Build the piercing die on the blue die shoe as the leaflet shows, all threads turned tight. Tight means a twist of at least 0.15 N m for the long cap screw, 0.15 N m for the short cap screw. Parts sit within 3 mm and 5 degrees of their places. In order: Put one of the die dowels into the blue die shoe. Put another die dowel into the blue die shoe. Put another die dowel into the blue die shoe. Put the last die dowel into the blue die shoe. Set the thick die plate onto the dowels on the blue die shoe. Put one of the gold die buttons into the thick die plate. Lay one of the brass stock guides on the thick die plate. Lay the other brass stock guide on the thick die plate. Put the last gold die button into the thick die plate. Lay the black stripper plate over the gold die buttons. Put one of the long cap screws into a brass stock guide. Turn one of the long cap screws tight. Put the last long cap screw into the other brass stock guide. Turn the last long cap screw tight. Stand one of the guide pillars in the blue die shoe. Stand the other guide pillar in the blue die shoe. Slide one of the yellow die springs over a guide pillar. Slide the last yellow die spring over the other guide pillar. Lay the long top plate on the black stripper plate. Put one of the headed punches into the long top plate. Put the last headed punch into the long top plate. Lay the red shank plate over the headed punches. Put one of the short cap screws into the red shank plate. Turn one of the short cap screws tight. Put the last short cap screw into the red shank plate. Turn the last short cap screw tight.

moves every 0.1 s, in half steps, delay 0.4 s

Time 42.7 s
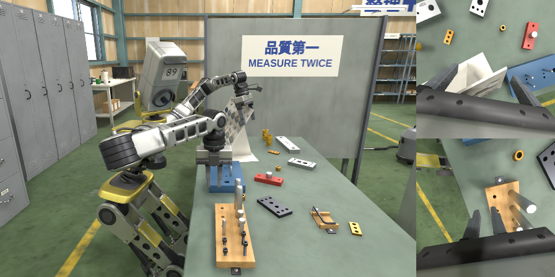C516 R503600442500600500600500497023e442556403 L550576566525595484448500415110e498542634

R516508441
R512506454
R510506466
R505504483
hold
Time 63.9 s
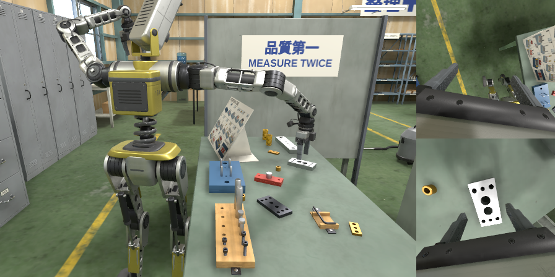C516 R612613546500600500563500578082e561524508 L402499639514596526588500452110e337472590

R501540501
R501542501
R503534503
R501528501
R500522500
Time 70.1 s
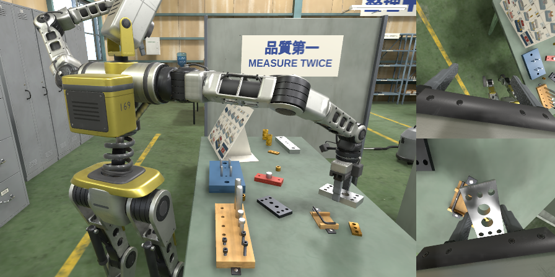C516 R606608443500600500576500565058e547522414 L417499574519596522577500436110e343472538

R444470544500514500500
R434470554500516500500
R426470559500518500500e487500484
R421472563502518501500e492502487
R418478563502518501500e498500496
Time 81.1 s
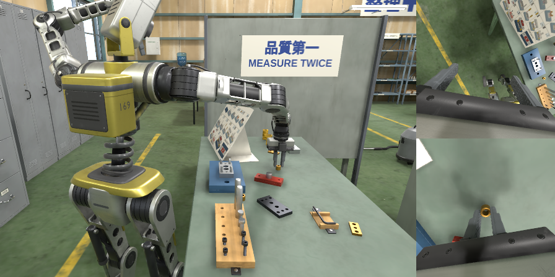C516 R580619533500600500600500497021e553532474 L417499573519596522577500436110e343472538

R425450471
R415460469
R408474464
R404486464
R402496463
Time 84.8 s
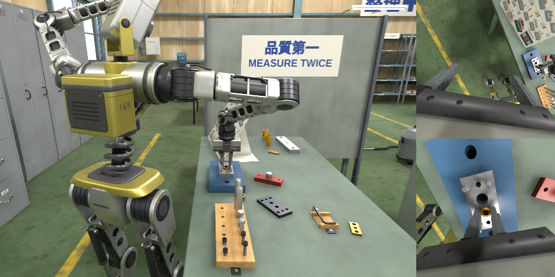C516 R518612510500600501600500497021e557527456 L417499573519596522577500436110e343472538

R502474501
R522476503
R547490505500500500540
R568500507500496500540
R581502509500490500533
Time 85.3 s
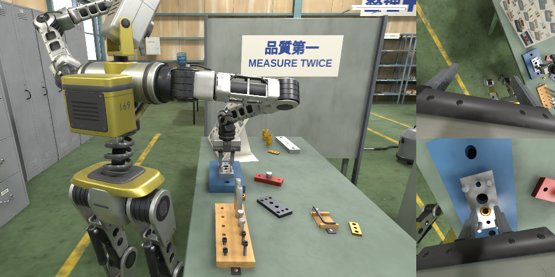C516 R519611510500600501600500497035e557526455 L417499573519596522577500436110e343472538

R593500510500482500500
R599498511500476500500
R601500511500474500500
R604500508498472499500
R604500500498472499500e502490501
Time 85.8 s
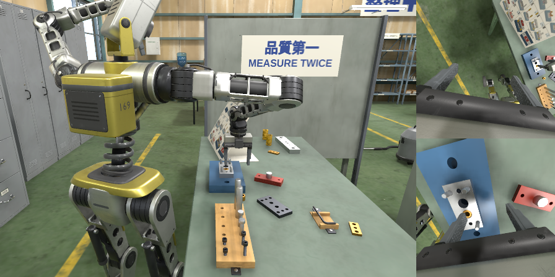C516 R535609512500600501600500503082e557524448 L417499573519596522577500436110e343472538

R602500492500472500500
R602500485501472498500
R600500474500472500500
R597500464500472500500
R592500456499472497500
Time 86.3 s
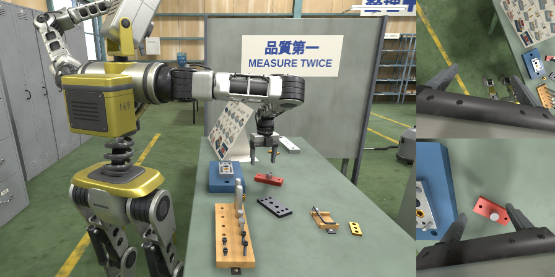C516 R563608513499600500596500527082e557523448 L416499573519596522577500436110e343472538

R586500448499472497500
R579500437500472500500
R569500424500472500500
R559500417500472500500
R549500410500474500500
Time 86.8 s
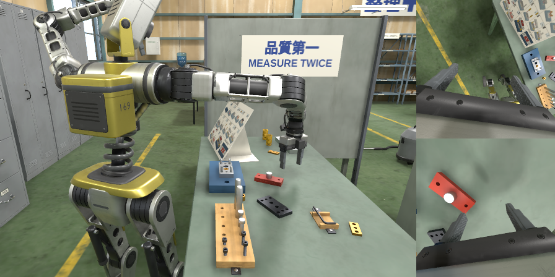C516 R590608504500600500586500552082e557524446 L417499573519596522577500436110e343472538

R542502406499474497500
R532506403499472497500
R524508400500472500500
R514512398500472500500
R506514398500472500500
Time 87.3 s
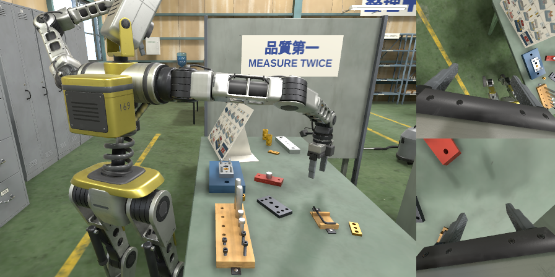C516 R607608481499600500570500572082e556524437 L417499573519596522577500436110e343472538

R500516401500474500500
R499516402498474499500
R497516411498476499500
R499514420500480500500
R498512431500484500500
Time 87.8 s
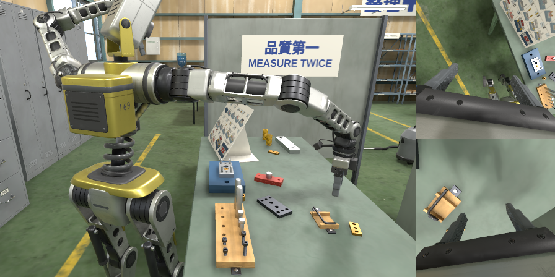C516 R611611453500600500549500587082e553522426 L417499573519596522577500436110e343472538

R499510441
R500508454500496500500
R500506464
R499504480
hold
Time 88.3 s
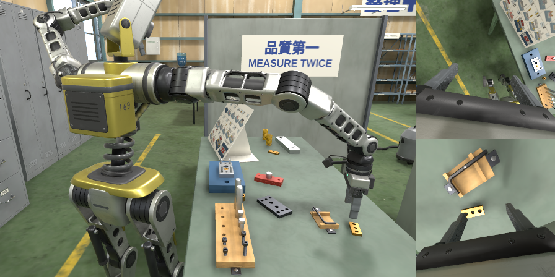C516 R610615431500600500531500595082e551521421 L417499573519596522577500436110e343472538

R500500500
hold
hold
hold
hold
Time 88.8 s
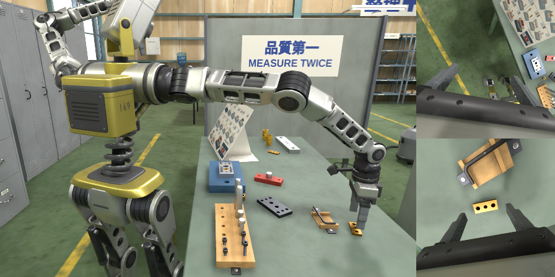C516 R610616424500600500530500595082e551521420 L417499573519596522577500436110e343472538

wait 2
R502516501
R502530501
R501534498499502502500
R502528497
R501522498500500500500
R500516500
R501510498
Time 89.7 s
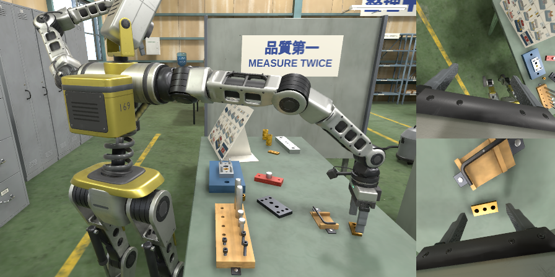C516 R610622425500600500531500595082e552524425 L417499573519596522577500436110e343472538

hold
hold
hold
R499500502500500500460
R499500502500500500460
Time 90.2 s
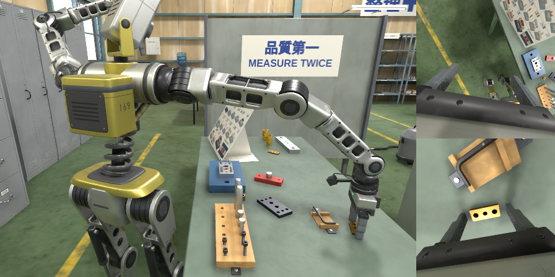C516 R611625424500600500531500595082e554527429 L417499573519596522577500436110e343472538

R500500500500500500460
R501500498500500500490
R500496500500500500490
R500492500500500500490
R500486500
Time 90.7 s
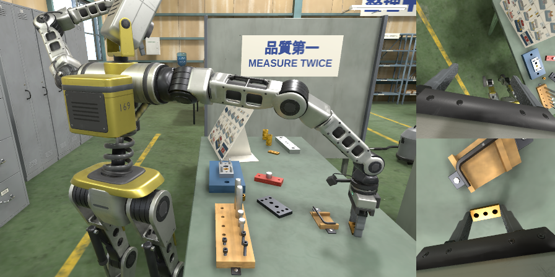C516 R611625424500600500531500595058e554527429 L417499573519596522577500436110e343472538

R498480499
R490474508500504500500
R475468519500512500500
R460460533502518501500
R450452541502522501500
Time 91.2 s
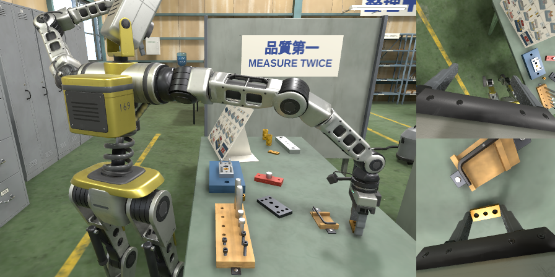C516 R611623424500600500531501595058e553525426 L417499573519596522577500436110e343472538

R444448547500526500500
R438444552500528500500
R433448556500530500500
R428456560502530501500
R424466562501530503500
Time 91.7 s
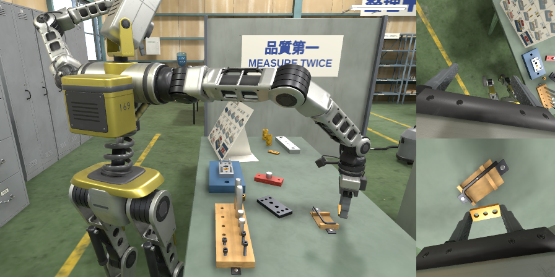C516 R600611434500600500547500588058e545514411 L417499573519596522577500436110e343472538

R423478564501530503500
R421490567502532501500
R421496567500532500500
R419500566500530500500
R419500566502530501500
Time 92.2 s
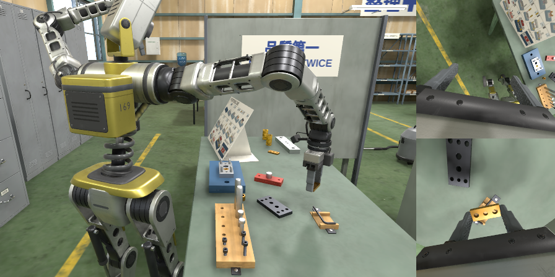C516 R580600450500600500570500572058e540505406 L417499573519596522577500436110e343472538

R421500567502532501500e518520517
R421500567499532502500e525530524
R421502567500530500500e528536534
R421504567502530501500
R422504565502530501500
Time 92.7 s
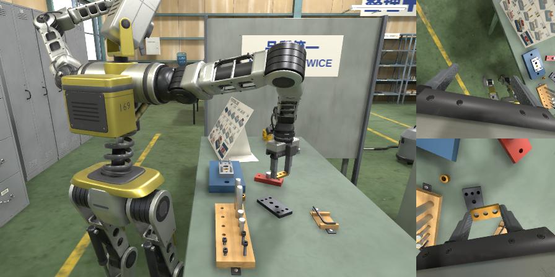C516 R558600469500600500587500549058e543506409 L417499573519596522577500436110e343472538

R423506564500530500500
R428508560500528500500
R434510554500526500500
R444508547502522501500
R454506539502518501500
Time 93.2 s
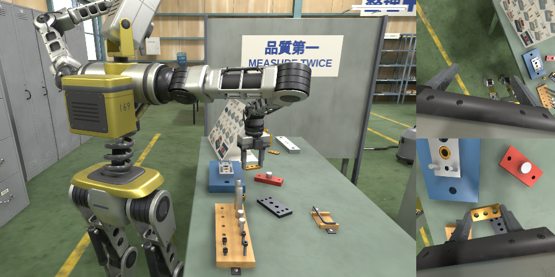C516 R536601487500600500597499522058e551518422 L417499573519596522577500436110e343472538

R463506530500514500500
R471504524500512500500
R477504520500510500500e502516533
R483502515500506500500e501508527
R489502509500504500500
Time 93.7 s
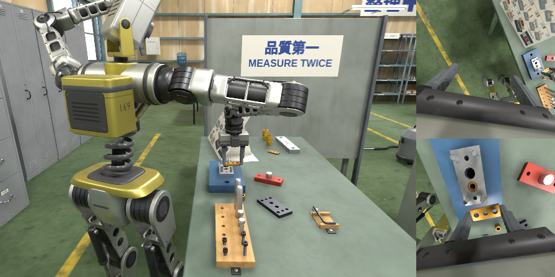C516 R522603499500600501600499503058e556530438 L417499573519596522577500436110e343472538

R495500504
hold
hold
hold
hold
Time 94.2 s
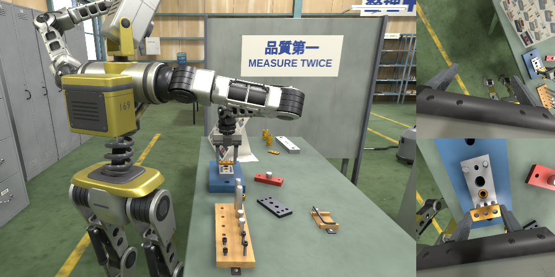C516 R518604503501600501600499497058e556532444 L417499573519596522577500436110e343472538

hold
R499500497
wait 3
R500502500
R502506501499500502500
R502510504
R501512503
R500510500
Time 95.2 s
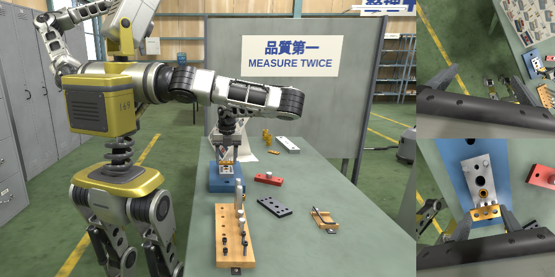C516 R518604503501600501600499497058e556532443 L417499573519596522577500436110e343472538

R501510498
R500510500
R500510500
R500512500
R500512500
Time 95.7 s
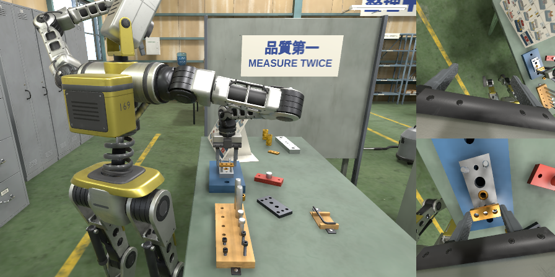C516 R518606503500600500600500497058e556533444 L417499573519596522577500436110e343472538

R500510500
R500510500
R500510500
R500510500
R500510500
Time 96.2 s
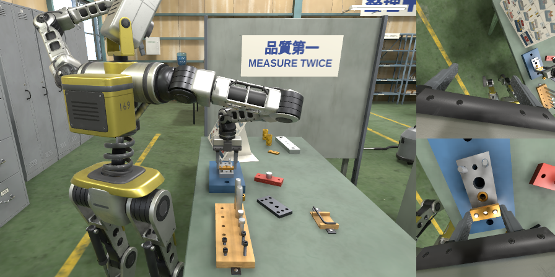C516 R518610503500600500600500497058e556535444 L417499573519596522577500436110e343472538

R500506500
R500502500
hold
hold
R500502500500500500516
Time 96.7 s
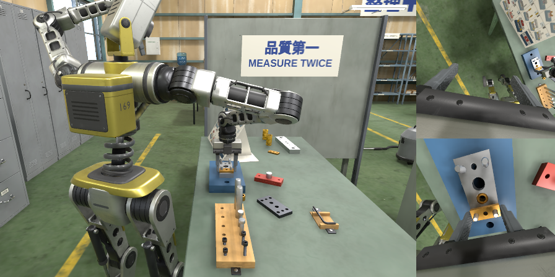C516 R518612503500600500600500497058e556536445 L417499573519596522577500436110e343472538

hold
R500500500
hold
R500494500
R500482500
R500470500
R500460500
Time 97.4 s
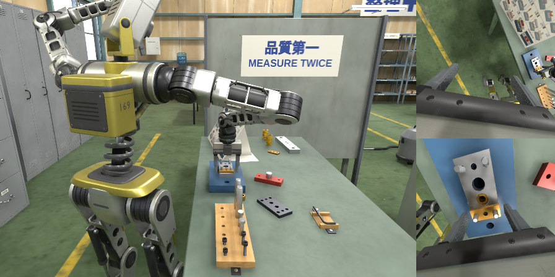C516 R518613503500600500600500497074e556536445 L417499573519596522577500436110e343472538

R512460501500504500508
R537470503500514500500
R560478504500522500500
R577480504500528500500
R589482505500530500500
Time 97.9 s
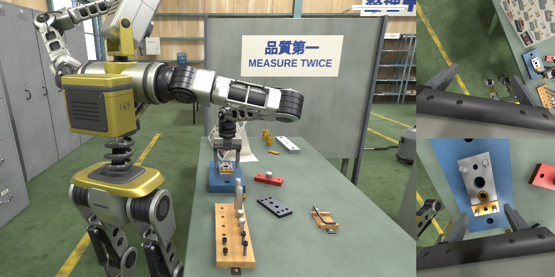C516 R518605503500600500600500497075e556532443 L417499573519596522577500436110e343472538

R599484504500534500500
R605488506500536500500
R605494506498536499500
R605500506498536499500
R605502506500536500500
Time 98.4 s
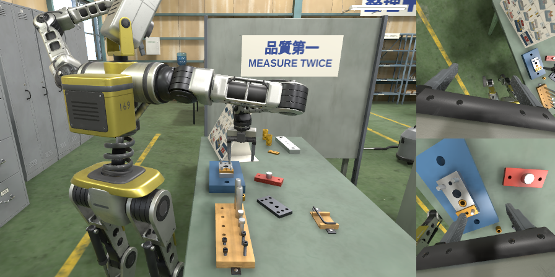C516 R538599504500600500596500473082e555526435 L416499573519596522577500436110e343472538

R602504506501534498500
R596506505501532498500
R589510505499530497500
R577512504498528499500
R564512505500524500500
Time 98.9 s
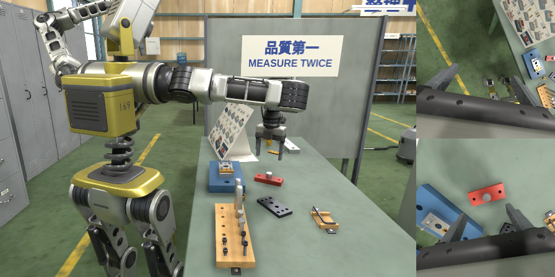C516 R567598505499600500581501442082e556526437 L417499573519596522577500436110e343472538

R553510504501518498500
R537506503499512497500e500502517
R516504501e500496507
R504500501
hold
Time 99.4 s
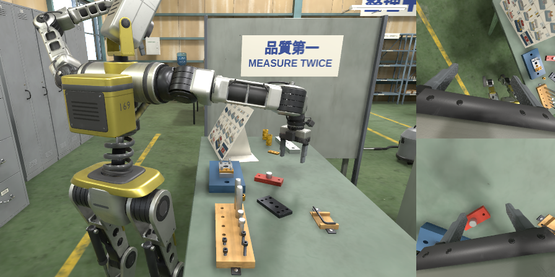C516 R589601506499600500563501423082e556531444 L417499573519596522577500436110e343472538

hold
B500500504
B500500518
R499500502 B500500536
L497500500 B500500550
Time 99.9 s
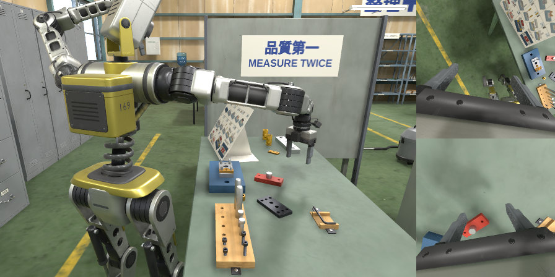C516 R592602506500600500561500420082e557530446 L417499573519596522577500436110e343472538

B500500555
R499500502 L497500500 B500500552
B500500541
R501500499 B500500523
L503500500 B504500507
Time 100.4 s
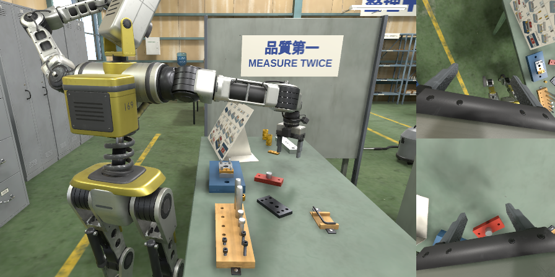C516 R584602529500600500571500430082e558530464 L401499571515596525585500448110e333472525

R503502497 B514500499
B527500498
R500502503 L501504507 B540500500
B550500500
B557500500
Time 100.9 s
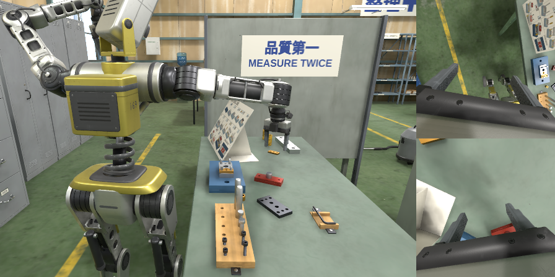C516 R579602545500600500576500436082e557530477 L393498571513596526589500454110e329472520

B560500500
B559500500
B554500500
B546500500
B536500500
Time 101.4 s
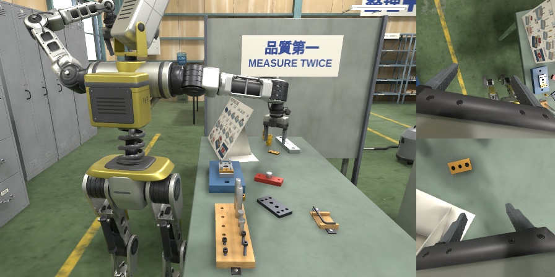C516 R583602571500600500577500436082e562530504 L397499598513596526589500454110e333472547

B523500500
hold
hold
hold
hold
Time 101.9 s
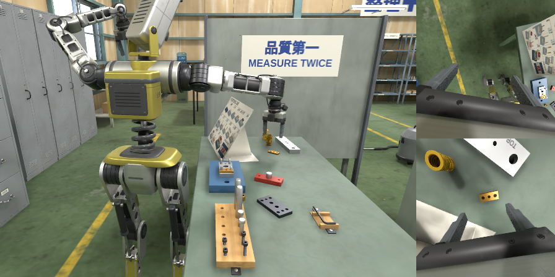C516 R587602594500600499576499436082e566530527 L401499622513596526589500454110e337472570

hold
hold
hold
R503520494
R506542489500502500500
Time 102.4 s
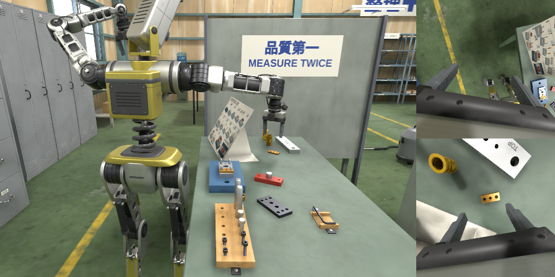C516 R587602594500600500576500436082e566530527 L401499621513596526589500454110e337472570

R507552487500504500500
R507552487
R506544489501502501500
R503534492
R502518496
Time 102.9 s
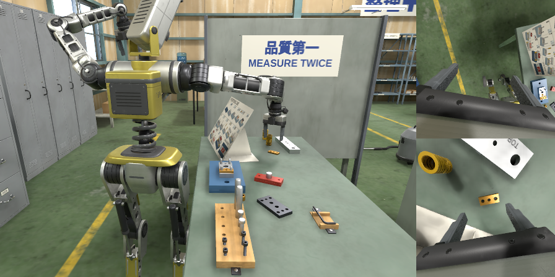C516 R588609592500600500575500434082e566532527 L401499621513596526589500454110e337472570

hold
hold
hold
hold
R501500499
